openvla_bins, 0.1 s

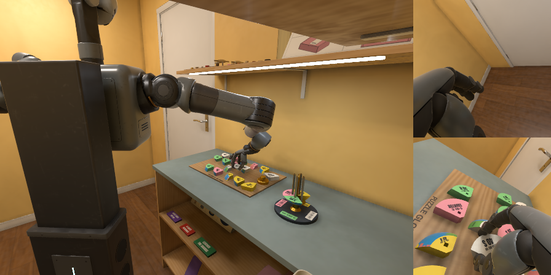R 178 164 1101, -11 96 25, -48 -27 83, 61, tips 18 45 120, 28 92 125, 6 153 101, -17 93 121. L -761 -168 1037, 2 97 25, -6 25 -97, 96, tips 17 13 122, 29 -106 123, 6 -107 125, -18 -107 121. Base. Camera 495, -1 -97 -25

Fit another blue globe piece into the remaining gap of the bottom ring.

128 126 127 128 128 128 121 128 128 128 128 128 128 128 128 128 128 128 128 128 128 128 128 128 128 255 128 128 128 128 128 128 128 128 128 128 128 128 128 128 128
